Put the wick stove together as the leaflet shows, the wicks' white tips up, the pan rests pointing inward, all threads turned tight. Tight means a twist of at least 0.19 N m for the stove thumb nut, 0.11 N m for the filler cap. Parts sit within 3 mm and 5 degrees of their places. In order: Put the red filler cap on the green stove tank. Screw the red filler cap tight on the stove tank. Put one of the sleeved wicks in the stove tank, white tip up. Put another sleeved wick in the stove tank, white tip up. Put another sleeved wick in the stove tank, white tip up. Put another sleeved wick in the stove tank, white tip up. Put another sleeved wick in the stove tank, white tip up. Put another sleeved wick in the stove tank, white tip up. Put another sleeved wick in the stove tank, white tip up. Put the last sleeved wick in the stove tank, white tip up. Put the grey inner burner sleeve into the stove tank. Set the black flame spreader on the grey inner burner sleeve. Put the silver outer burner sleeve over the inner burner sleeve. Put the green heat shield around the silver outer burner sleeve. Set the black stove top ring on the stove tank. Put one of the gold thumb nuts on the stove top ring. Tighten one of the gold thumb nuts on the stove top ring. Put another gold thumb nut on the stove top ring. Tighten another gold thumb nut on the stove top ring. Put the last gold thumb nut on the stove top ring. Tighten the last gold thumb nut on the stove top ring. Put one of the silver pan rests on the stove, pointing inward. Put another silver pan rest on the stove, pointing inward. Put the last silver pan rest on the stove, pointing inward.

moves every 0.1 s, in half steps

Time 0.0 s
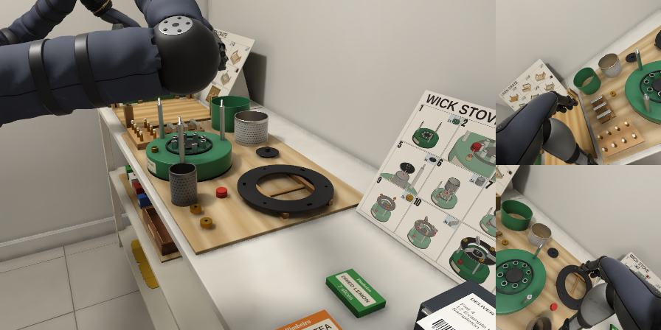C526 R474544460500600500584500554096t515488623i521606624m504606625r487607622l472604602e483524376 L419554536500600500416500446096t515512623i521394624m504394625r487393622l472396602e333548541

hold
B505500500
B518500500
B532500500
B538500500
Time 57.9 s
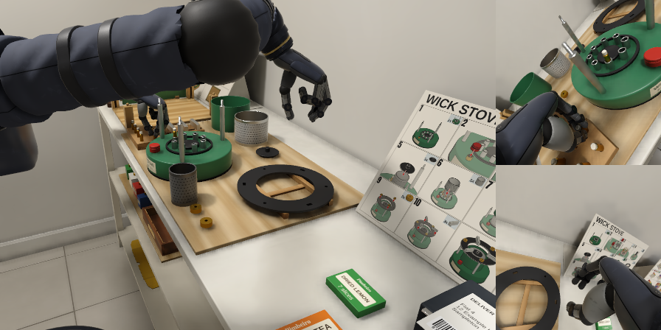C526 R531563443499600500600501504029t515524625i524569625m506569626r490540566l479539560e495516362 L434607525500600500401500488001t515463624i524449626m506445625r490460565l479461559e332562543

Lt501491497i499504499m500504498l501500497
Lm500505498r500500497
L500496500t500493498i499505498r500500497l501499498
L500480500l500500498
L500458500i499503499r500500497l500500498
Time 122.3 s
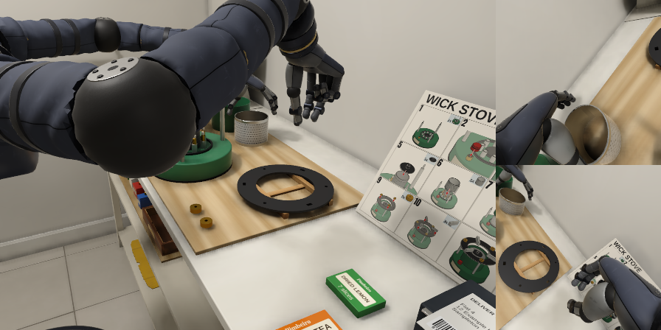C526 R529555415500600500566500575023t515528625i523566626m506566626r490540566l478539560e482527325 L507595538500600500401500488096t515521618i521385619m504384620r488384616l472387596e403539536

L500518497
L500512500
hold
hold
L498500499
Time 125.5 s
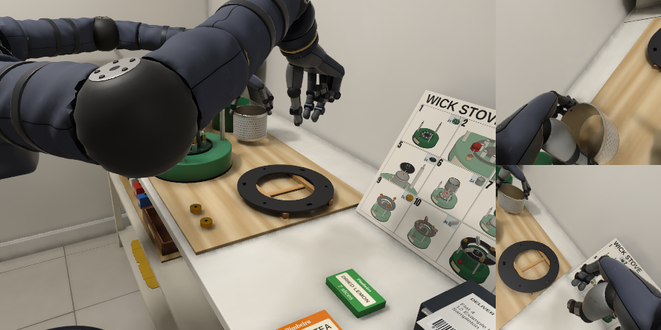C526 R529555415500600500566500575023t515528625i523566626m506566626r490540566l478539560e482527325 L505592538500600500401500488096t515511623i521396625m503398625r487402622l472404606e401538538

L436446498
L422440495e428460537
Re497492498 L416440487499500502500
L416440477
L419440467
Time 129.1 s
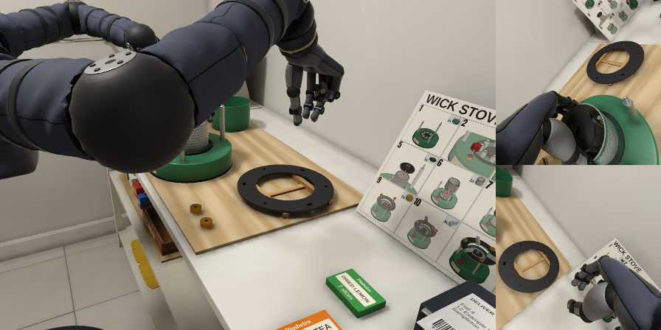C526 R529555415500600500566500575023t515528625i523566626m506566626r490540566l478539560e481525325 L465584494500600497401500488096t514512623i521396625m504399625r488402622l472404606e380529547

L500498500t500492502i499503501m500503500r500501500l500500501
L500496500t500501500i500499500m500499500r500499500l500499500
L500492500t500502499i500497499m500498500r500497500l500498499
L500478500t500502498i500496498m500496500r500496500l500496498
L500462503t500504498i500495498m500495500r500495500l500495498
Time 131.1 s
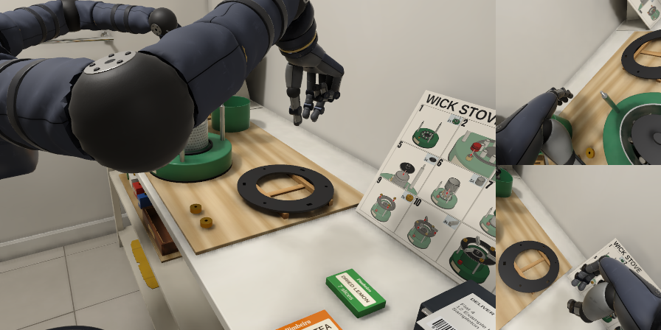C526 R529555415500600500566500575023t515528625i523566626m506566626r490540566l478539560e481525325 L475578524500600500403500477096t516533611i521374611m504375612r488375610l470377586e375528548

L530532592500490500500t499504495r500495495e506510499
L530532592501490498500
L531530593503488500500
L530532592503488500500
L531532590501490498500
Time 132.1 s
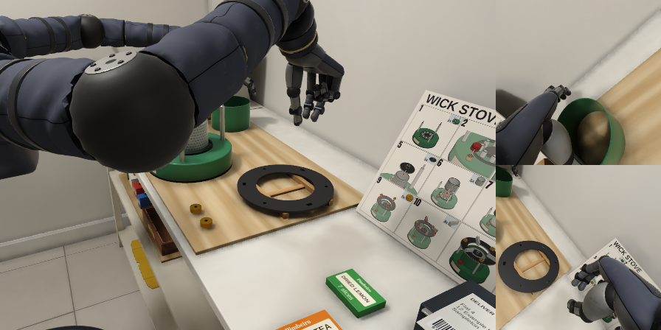C526 R529555415500600500566500575023t515528625i523566626m506566626r490540566l478539560e481525325 L489594570500600500409500460096t515536606i521370607m504370608r488370605l469375584e389538544

hold
hold
L500500497
hold
L500508497
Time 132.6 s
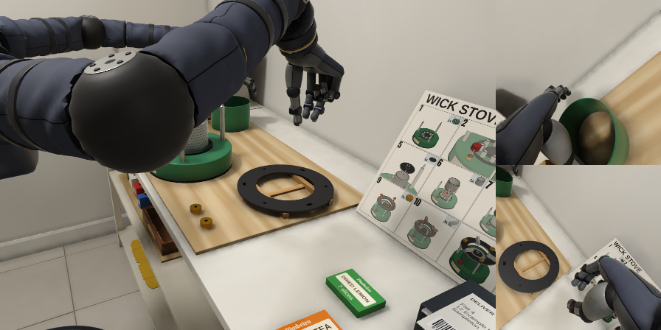C526 R529555415500600500566500575023t515528625i523566626m506566626r490540566l478539560e481525325 L489595571500600500409500459096t515536606i521370607m504370608r488370605l469375584e389539544

L501514496
L500514497
L500510497
hold
hold
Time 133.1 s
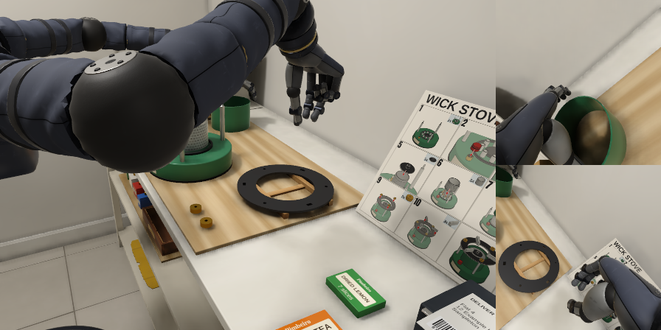C526 R529555415500600500566500575023t515528625i523566626m506566626r490540566l478539560e481525325 L490598570500600500409500459096t515536606i521370607m504370608r488370605l469375584e389540544

hold
Lt500495505i500506505m500505505r500505504l501504505
hold
Li500506505m500506505r500504504l501505505
Lt500497502i500505504m500506504r500504504l501505505
Lt500497502i500505504m500506504r500504504l501504504
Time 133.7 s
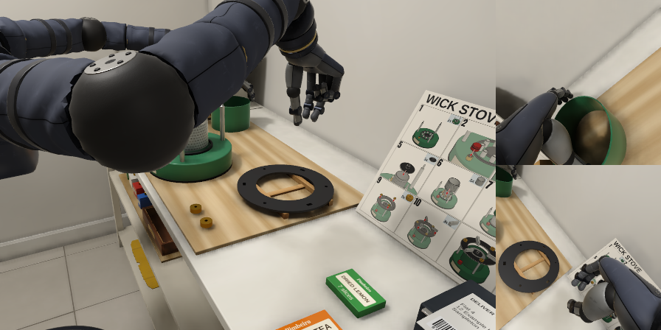C526 R529555415500600500566500575023t515528625i523566626m506566626r490540566l478539560e481525325 L489598570500600500409500459096t515531611i521377613m504377615r488375610l471381590e389540544

Lt500497502i500505504m500505504r500505504
Lt500502499i501506504m500505504r500506504l501503503
Lt500503498i501506504m500505504r500506504l500504504
Lt500498501i500503501m500502500r500507505l500506505
Lt500487508i499507503m500504500l500505504
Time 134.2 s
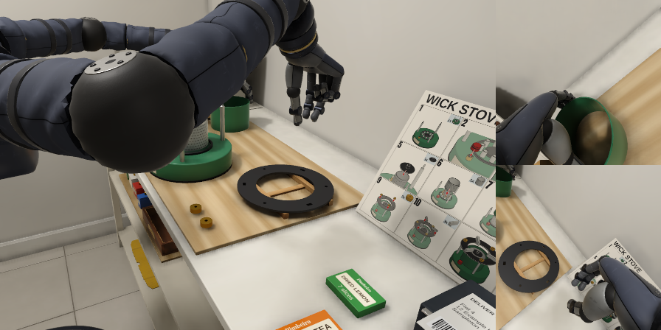C526 R529555415500600500566500575023t515528625i523566626m506566626r490540566l478539560e481525325 L490598570500600500409500459096t515532611i521384618m504383620r488384617l472387596e389540544

Lt501477511i499512503m500506500
Lt501475511i500514505m500508502
Lt500475509i500516505m500510502r500502501l500501501
Li499517506m501511503r500507502l500502501
Lt498479507m501513503r500509503
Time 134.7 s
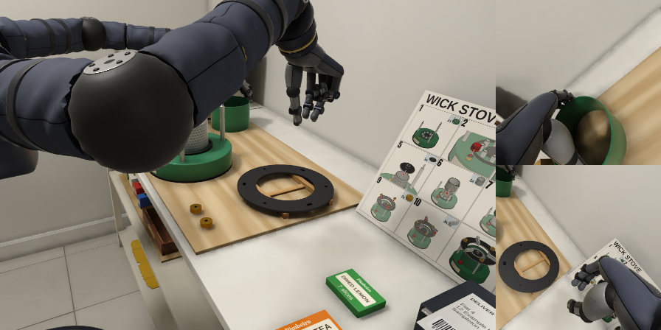C526 R528555415500600500566500575023t515528625i523566626m506566626r490540566l478539560e481525325 L489597570499600500409499459096t517525617i522384618m503383619r488386618l472391599e389540544

Lt497480506i499520506
L502504501
L502498501t496481506m501514503e499494502
L502488501t495482506e499486502
L502486501
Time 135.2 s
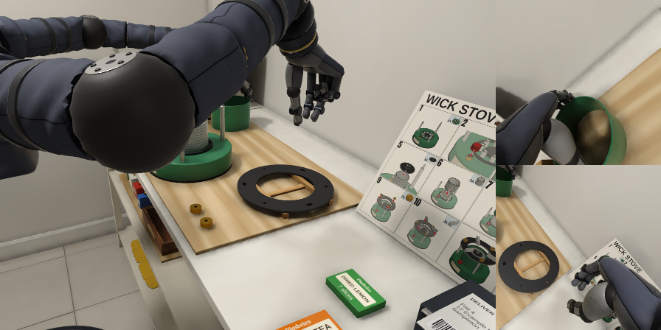C526 R529555415500600500566500575023t515528625i523566626m506566626r490540566l478539560e481525325 L490596570500600500409500459096t517525617i521384618m503383619r488387619l472392600e389539544

L500488500t494482505
hold
Lt494483505i500520506
hold
L497488498
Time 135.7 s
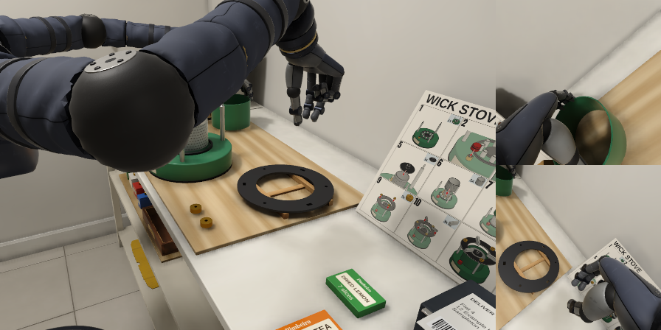C526 R529555415500600500566500575023t515528625i523566626m506566626r490540566l478539560e481525325 L490595570500600500409500459096t516525617i522385618m504383619r488387619l472392600e389538544

L493472492t494485504m502515503r501509503
L484454482
L472442465t493486504i499521506
L460438448
L454438436499500502500
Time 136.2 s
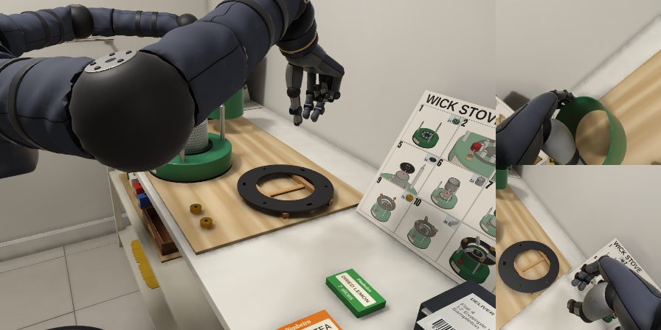C526 R529555415500600500566500575023t515528625i523566626m506566626r490540566l478539560e481525325 L482582561500600501409501459096t515525617i522385618m504383619r488387619l472392600e381532547

L452442429e453466511
L454446423e458468508
L456450417t495486505m501516504e466470504
L461452414
L465454412t496486504i498521506
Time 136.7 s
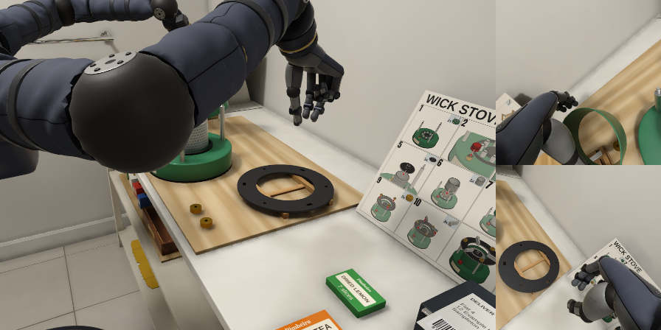C526 R529555415500600500566500575023t515528625i523566626m506566626r490540566l478539560e481525325 L471567539500600501409501459096t511515620i521402623m505396623r489394621l472392600e370524549

L468460408499502504500t503474506i499512505m499510504r499503501l500503503
L474464406t505466506i500514504m499511503r499505501l500509506
L484472424t503507499i500506500m499507501r499505500l500504503
L492486461t501518498i500497499m500505500l500502501
Lt500519497i500495498m500505500r500504499l501503502
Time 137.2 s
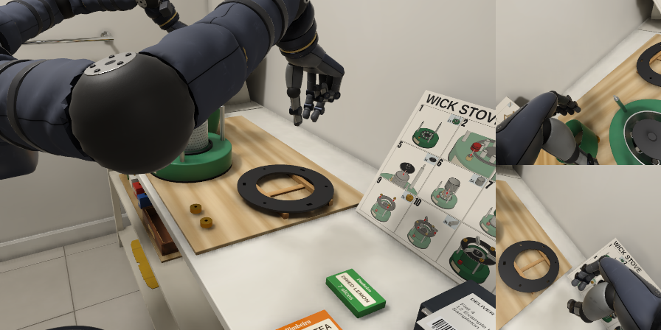C526 R529555415500600500566500575023t515528625i523566626m506566626r490540566l478539560e481525325 L466560521499600501409499460087t515510624i521410626m504408625r488401622l472398604e371519548

Lt500503499i500502499m500505500r500504500l500501500
L499500502500500500500t500497501i500503500m500505500r500505500l500499500
Lt500496501i500505500m500505500r500505500
Lt500492501i500505500m500505500r500505500l500498499
Lt500494500m500505500r500505500l501500500
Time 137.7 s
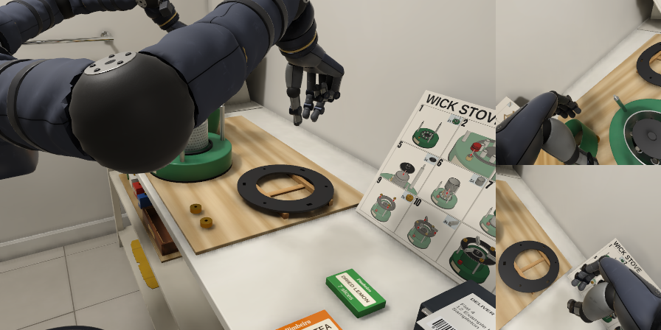C526 R529555415500600500566500575023t515528625i523566626m506566626r490540566l478539560e481525325 L466560521499600501409499460073t515504625i521416625m504416625r488409622l472398603e371519548

Lt500495500i500505500m500505500r500505500
Lt500496500i500505500m500505500r500505500
Lt500495500i500505500m500505500r500505500
Lt500495500i500505500m500505500r500505500l500503501
Lt500495500i500505500m500505500r500505500
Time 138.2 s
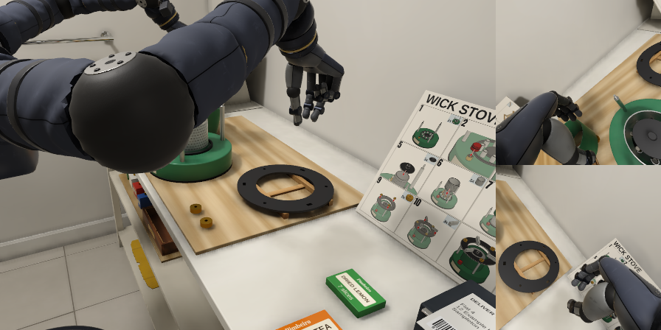C526 R529555415500600500566500575023t515528625i523566626m506566626r490540566l478539560e481525325 L466560521499600501409499460058t515497624i521424625m504424625r488417621l473400605e371519548

Lt500495500i500505500m500505500r500505500l499499500
L500500500t500495500i500505500m500505500r500505500l499496498
Lt500495500i500505500m500505500r500505500l500497499
Lt500495500i500505500m500505500r500505500l500499500
Lt500495500i500505500m500505500r500505500
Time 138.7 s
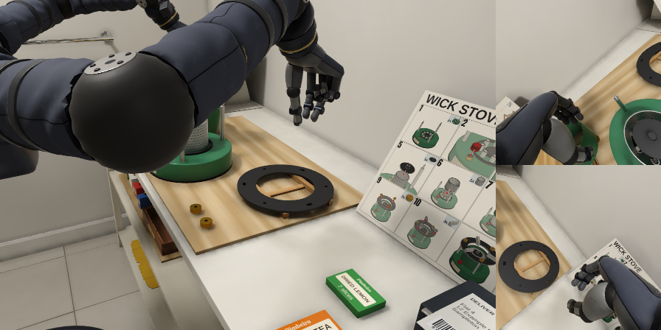C526 R529555415500600500566500575023t515528625i523566626m506566626r490540566l478539560e481525325 L466560521499600501409499460042t515489624i521432625m504432625r488425622l472397603e371519548

Lt500495500i500505500m500505500r500505500l500502501
Lt500495500i501505500m500505500r500505500l500504502
Lt500495500i501505500m500505500r500505500l500505502
Lt500495500i500505500m500505500r500505500l500505502
Lt500495500i500505500m500505500r500505500l500505502
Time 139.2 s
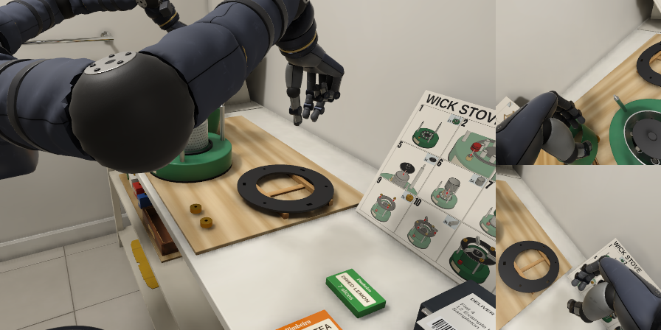C526 R529555415500600500566500575023t515528625i523566626m506566626r490540566l478539560e481525325 L466560521499600501409499460027t515482624i521440626m504440626r488433622l473408608e372519548

Lt500495500i500505500m500505500r500505500l500506501
Lt500495500i500506500m500506500r500505500l500505501
Lt500495500i500506500m500506500r500505500l500502500
Lt500495500i500506500m500505500r500505500l499499499
Lt500494500r500505500l499497498
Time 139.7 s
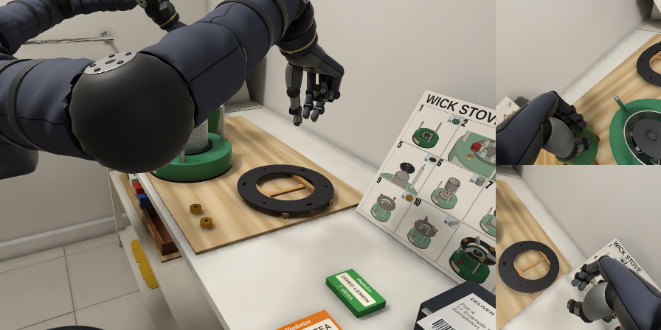C526 R529555415500600500566500575023t515528625i523566626m506566626r490540566l478539560e481525325 L466560521499600501408499460011t515474625i521448626m504449626r488441622l473418611e372519548

Lt500494500r500505500l499497498
Lt500494500r500505500l499495498
Lt500494500r500505500l499492498
Lt500502500i500486500m500490500r500491500l500514499
Lt500512500i500477500m500476502r499480500l501512499
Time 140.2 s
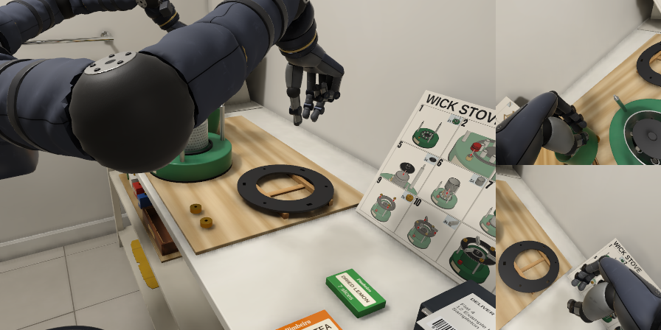C526 R529555415500600500566500575023t515528625i523566626m506566626r490540566l478539560e481525325 L466560521499600501408499460011t515469625i521443626m504443626r488441622l473424611e372519548

Lt500519500i500470500m500471500r500477500l500497499
Lt500525500i500476500m500472499r500477500l499480498
Lt500525500i500476500m500474498r500475500l499477495
Lt500525498i500480499m500481500r500478501l500482493
Lt500526493i500473493m500477496r500475495l500481489
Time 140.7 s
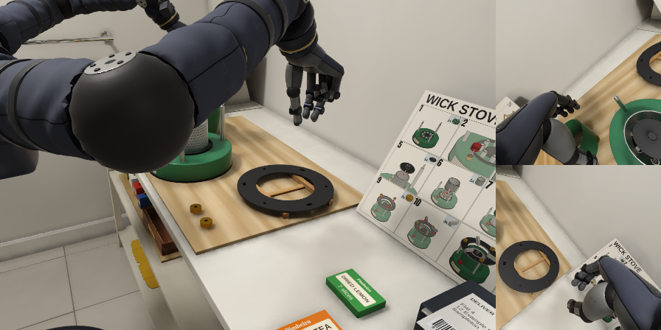C526 R529555415500600500566500575023t515528625i523566626m506566626r490540566l478539560e481525325 L466560521499600501408499460091t515507624i521401626m504401626r487401623l472399604e372519548

Lt500523491i500474487m500475489r500471487l499478484
Lt502523487i500476485m500477486r500475485l498480482
Lt499517487i499487490
Li500491493m500492494r500493494l499494494
Lt499504495i500495496m500494496r500495496l499497496
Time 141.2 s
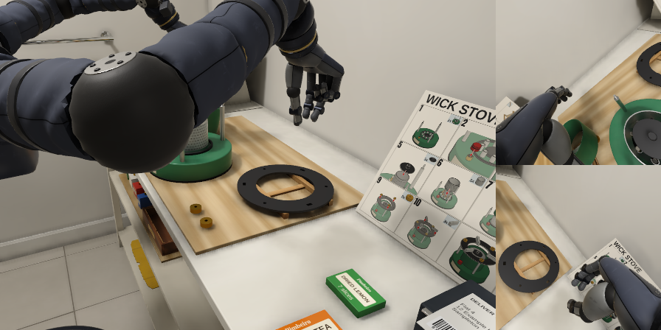C526 R529555415500600500566500575023t515528625i523566626m506566626r490540566l478539560e481525325 L466560521499600501408499460096t515536607i521372609m504373611r487372606l470377586e372519548

L504506518498500503500t500501498l499497496
L508516542497500508500i500499499
L512528565494500511500m500499499l500499499
L516534584492500514500
L517536592492498514500
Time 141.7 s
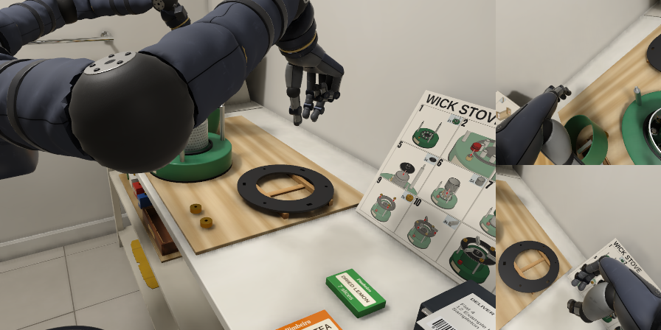C526 R529555415500600500566500575023t515528625i523566626m506566626r490540566l478539560e481525325 L469567537489599495409488460096t515536606i521370607m504370608r487369604l469375583e372522548

L517536592493498515500
L514542582493500515500
L510552569494500513500
L501564547497500508500e514520498
L491570524
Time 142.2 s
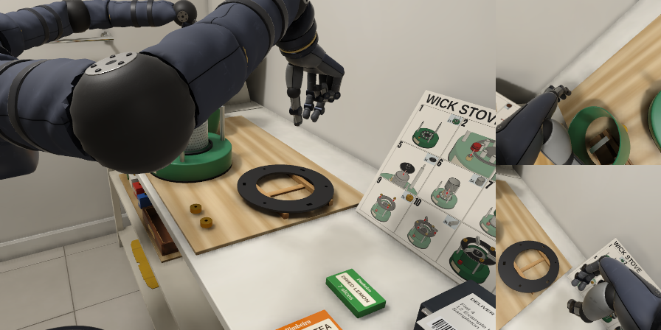C526 R529555415500600500566500575023t515528625i523566626m506566626r490540566l478539560e481526325 L470581555478597489411476461096t515536606i521370607m504370608r487369604l469375583e379528547

L487560507
L488548499
L492530497
hold
hold
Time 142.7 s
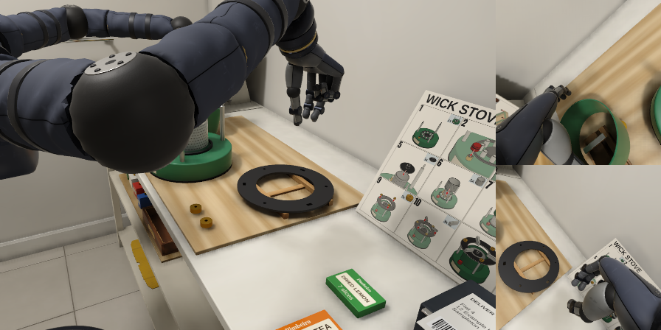C526 R529555415500600500566500575023t515528625i523566626m506566626r490540566l478539560e481526325 L468590555479597489411476461096t515536606i521370607m504370608r487369604l469375583e376532548

hold
L497508498
L495518496
L494522495502500501500
L495520496
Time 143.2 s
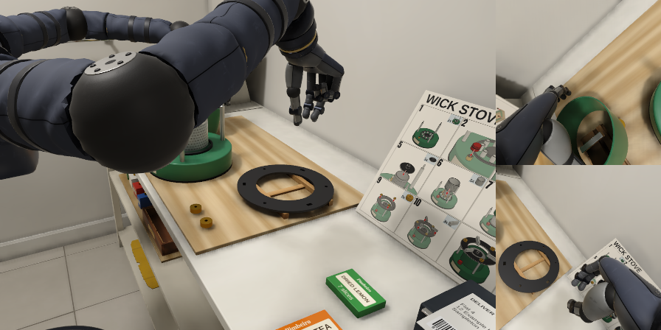C526 R529555415500600500566500575023t515528625i523566626m506566626r490540566l478539560e481526325 L467594554478597490411476461096t515536606i521370607m504370608r487369604l469375583e376534549

L497510498
L498502499
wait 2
L500500500t500496505i500505505m500505505r500505505l501504505
hold
Li500506505m500505505r500505505l501504505
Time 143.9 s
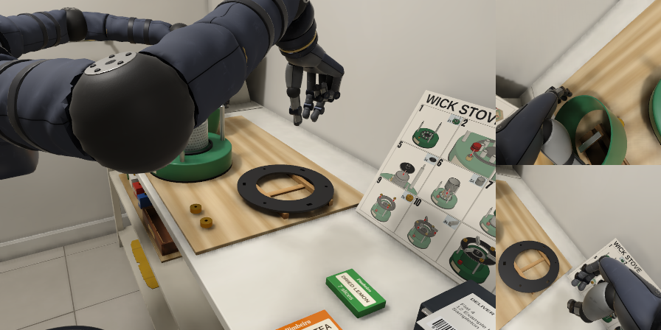C526 R529555415500600500566500575023t515528625i523566626m506566626r490540566l478539560e481526325 L467595554478597490411476460096t515533610i521374611m504373612r487373608l470378587e376534549

Lt500497502i500507505m500506504r500506505l501505505
Lt500497502i500507505m500506504r500507505l501505505
Lt500496502i500506504m500506504r500507504l501504504
Lt500501499i500506504m500505504r500506504l501504503
Lt500503498i500501500m500505503r500505503l500504504
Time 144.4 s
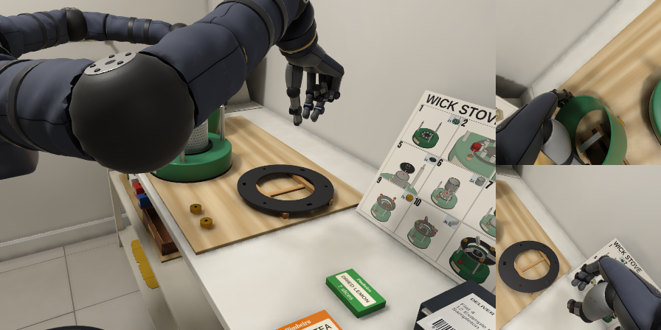C526 R529555415500600500566500575023t515528625i523566626m506566626r490540566l478539560e481526325 L467595554478597490411476460096t515530612i521381617m504382618r488382615l472385594e376534549

Lm500505503r500505503l500504504
Lt500501499i500499499m500505503r500505503l500504504
Lt500492505i500506503m500502500l500504503
Lt501482510i500512505m500505500
Lt501475512i500516506m500508501
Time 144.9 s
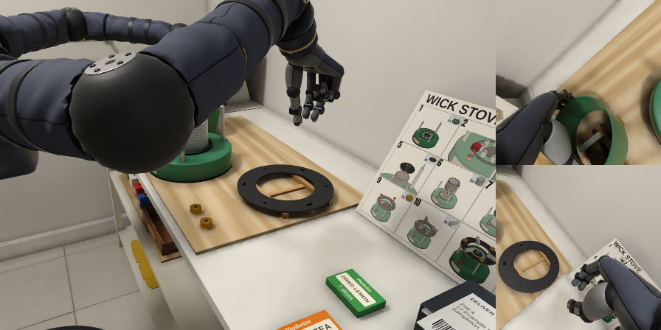C526 R529555415500600500566500575023t515528625i523566626m506566626r490540566l478539560e481526325 L467595554478597490411476460096t516527614i521384617m504384620r488388619l472391599e376534549

Lt499480508i499517506m500511502r500506502
Lt497478508i499521508m500516504r500507502l500503502
hold
Lt496479507r501506502
hold
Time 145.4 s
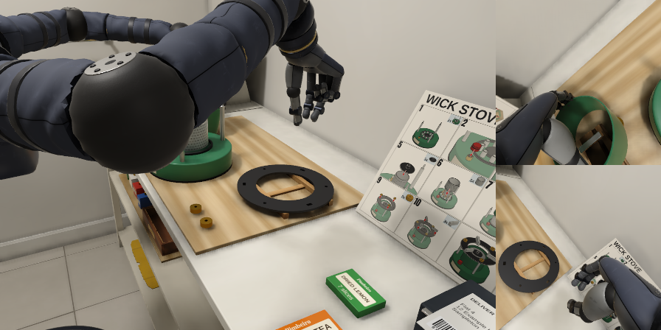C526 R529555415500600500566500575023t515528625i523566626m506566626r490540566l478539560e481526325 L467594554478597490411476461096t517526617i521383618m504385621r487389619l471394601e376534549

Lt495480506i500522507m501515503
L496496499502500497500
L488486496506500489500
L485476493506500482500t494482506r501507502
L485470493508500481500
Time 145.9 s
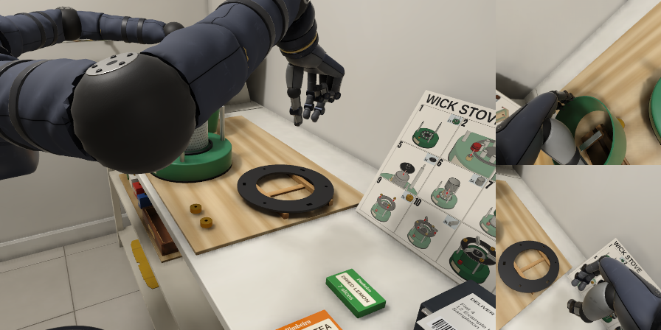C526 R529555415500600500566500575023t515528625i523566626m506566626r490540566l478539560e481526325 L466592553485599493410484460096t516525617i522383618m504385621r487388619l471394601e370534550

L485470493508500481500
L488472493508500483500t495483505m500516503e458492505
L491478495504500488500e470488502
L495490496502500494500e486496502
Lt494484505r502508502e497502500
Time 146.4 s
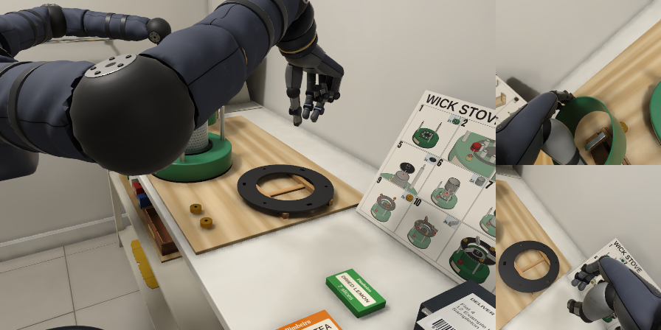C526 R529555415500600500566500575023t515528625i523566626m506566626r490540566l478539560e481525325 L463586552499600499409498459096t515525617i522384618m504385621r487389619l471394601e361532551

L500500500
Lt494485505m501517504
hold
hold
L500480497
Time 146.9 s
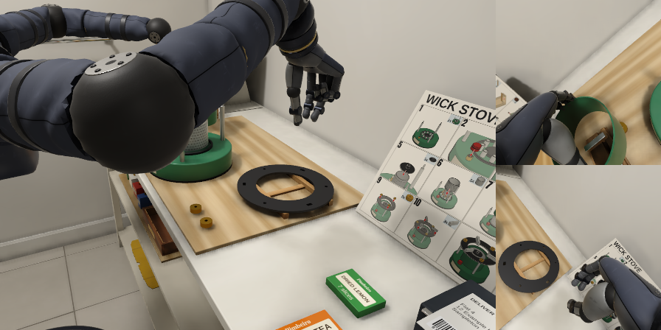C526 R529555415500600500566500575023t515528625i523566626m506566626r490540566l478539560e481526325 L463586552499600499409498459096t515526616i522384619m505385622r488389619l471394601e361532551

L499460492
L500440477t496485505
L500430462
L502426443498500499500
L502432426e518464494
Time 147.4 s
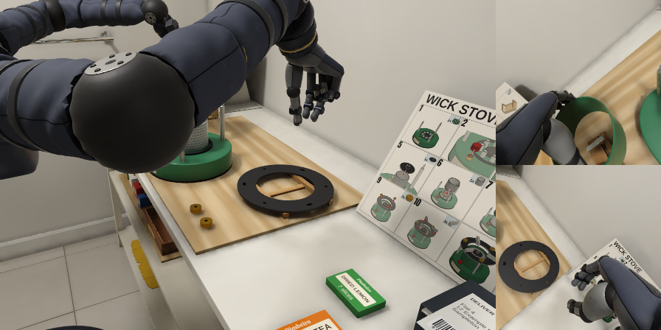C526 R529555415500600500566500575023t515528625i523566626m506566626r490540566l478539560e481526325 L463571544499600499409499459096t515526616i522384619m505385622r488389619l471394601e362527551

L504442414
L503452408497500500500
L501462404
L501468402498502499500t497485505i498522507m500517503r501509503
L502474400e542470485
